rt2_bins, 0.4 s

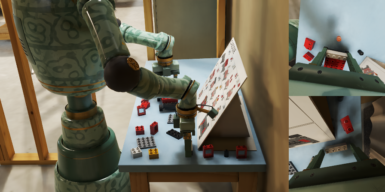R 262 -403 758, 0 0 -100, -48 -88 0, 83. L 380 -9 789, 1 -1 -100, 94 -34 1, 63. Base. Camera -234 -1321 1440, 33 85 -42, 92 -39 -8

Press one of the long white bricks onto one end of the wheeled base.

0 128 128 128 128 128 130 156 128 128 128 128 128 128 63 128 128 128
